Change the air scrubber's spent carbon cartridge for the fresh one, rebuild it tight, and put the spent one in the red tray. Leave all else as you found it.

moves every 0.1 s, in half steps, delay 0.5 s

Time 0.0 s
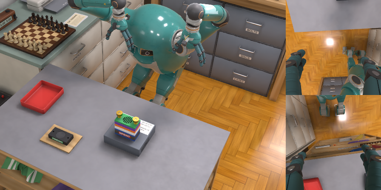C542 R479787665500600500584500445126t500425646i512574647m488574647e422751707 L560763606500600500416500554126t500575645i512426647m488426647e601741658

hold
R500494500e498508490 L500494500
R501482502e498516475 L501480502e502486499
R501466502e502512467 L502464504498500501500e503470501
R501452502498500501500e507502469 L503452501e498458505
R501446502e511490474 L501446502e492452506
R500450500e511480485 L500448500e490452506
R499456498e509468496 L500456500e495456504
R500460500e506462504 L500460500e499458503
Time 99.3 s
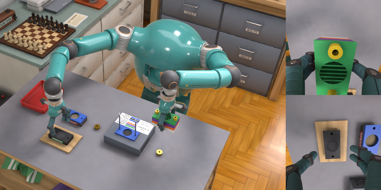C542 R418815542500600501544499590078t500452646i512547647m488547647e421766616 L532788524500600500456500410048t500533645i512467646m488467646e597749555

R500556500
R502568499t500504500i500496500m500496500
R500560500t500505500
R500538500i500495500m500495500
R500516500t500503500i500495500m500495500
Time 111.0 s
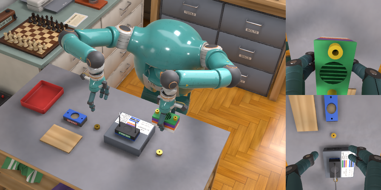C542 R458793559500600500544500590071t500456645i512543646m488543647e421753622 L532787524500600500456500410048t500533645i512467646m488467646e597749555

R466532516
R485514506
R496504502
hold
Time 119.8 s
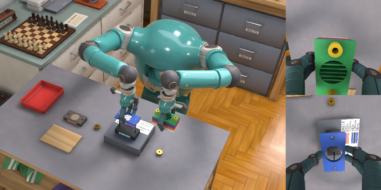C542 R493797541500600500546500589049t500467645i512533647m488533647e448754599 L532787524500600500456500410048t500533645i512468647m488468646e597749555

hold
R499502498
R499508498
R500512500
hold
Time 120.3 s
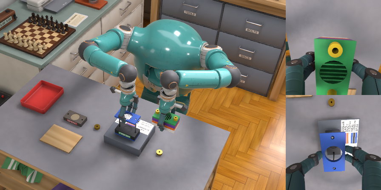C542 R493795542500600500545500589049t500467645i512533647m488533647e448753599 L532787524500600500456500410048t500533645i512468647m488468646e597749555

R500502500
hold
hold
R500512500 Li500519495m500520494
R500528500
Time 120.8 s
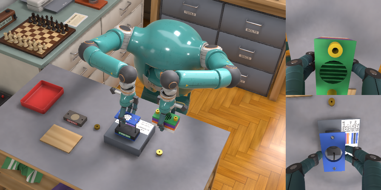C542 R493797541500600500545500589049t500467645i512533647m488533647e448754599 L532788524500600500456500410048t500533645i512468647m488468646e597749555

R500546500
R500558500
R500560500
R500552500
R500534500e496510500
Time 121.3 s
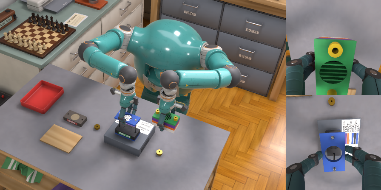C542 R493799541500600500545500589049t500467645i512533647m488533647e447755599 L532787524500600500456500410048t500533645i512468647m488468646e597749555

R500520500
hold
hold
hold
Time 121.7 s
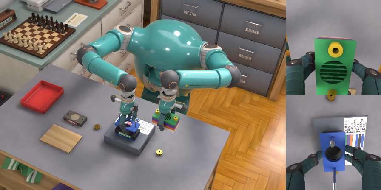C542 R493811541500600500545500589049t500467645i512533647m488533647e445762598 L532788524500600500456500410048t500533645i512468647m488468646e597749555

Rt500510498i500491499m500492499
Rt500503500i500497500m500497500
Rt500499500i500501500m500501500
Rt500498500i500502500m500502500
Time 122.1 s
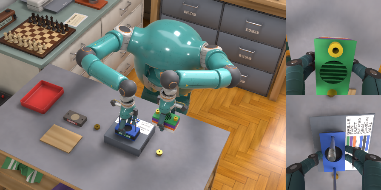C542 R493815541500600500545500589049t500467645i512533647m488533647e444762598 L532787524500600500456500410048t500533645i512468647m488468646e597749555

Rt500497500i500503500m500503500
Rt500496500i500504500m500504500
Rt500490500i500509500m500509500
hold
Rt500494500m500505500
hold
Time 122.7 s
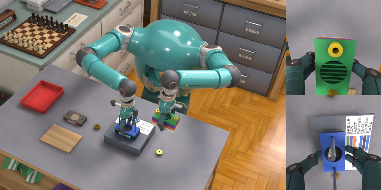C542 R493814541500600500545500589054t500464646i512535647m488535647e444762598 L532787524500600500456500410048t500533645i512468647m488468646e597749555

hold
hold
R500498500
R500482500
